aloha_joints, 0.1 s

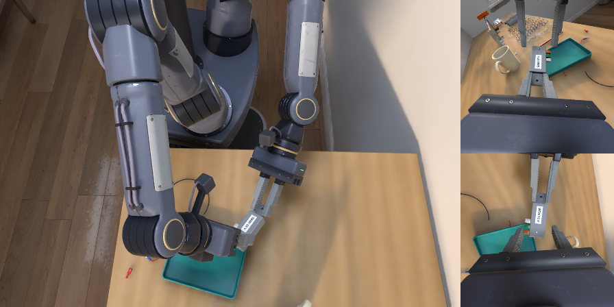R joints 52 -9 -21 105 23 72 12, 225 -493 983, 47 23 -85, 88 -15 44, 60. L joints -49 62 18 83 75 18 37, 269 -420 953, -15 -90 -42, -83 34 -44, 21. Torso joints 429. Camera 253 -595 1661, -10 37 -92, 97 22 -2
[-0.852, 1.077, 0.310, 1.441, 1.316, 0.307, 0.647, 0.19, 0.903, -0.162, -0.375, 1.829, 0.403, 1.259, 0.213, 0.55, 0.429]

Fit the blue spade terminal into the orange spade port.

[-0.845, 1.065, 0.325, 1.463, 1.332, 0.296, 0.627, 0.00, 0.911, -0.170, -0.402, 1.796, 0.325, 1.287, 0.068, 0.55, 0.428]
